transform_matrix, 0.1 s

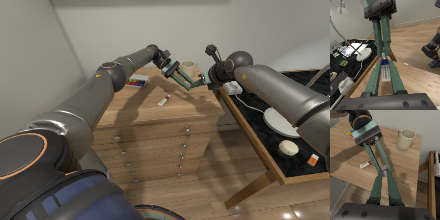R 565 246 136, 31 61 -73, 87 -49 -4, 13. L 575 274 115, 6 -90 -43, -94 10 -34, 22. Camera 104 50 480, 55 43 -71, 61 -79 0
right matrix: 0.383 0.869 0.314 0.565 0.620 -0.494 0.610 0.246 0.685 -0.039 -0.728 0.136; gripper: 0.013
left matrix: -0.347 -0.936 0.056 0.575 -0.424 0.104 -0.900 0.274 0.837 -0.336 -0.433 0.115; gripper: 0.022

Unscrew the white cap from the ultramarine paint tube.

right matrix: -0.058 0.948 0.314 0.565 0.776 -0.155 0.611 0.246 0.628 0.279 -0.727 0.137; gripper: 0.011
left matrix: -0.348 -0.936 0.055 0.575 -0.424 0.105 -0.900 0.273 0.836 -0.336 -0.433 0.115; gripper: 0.020
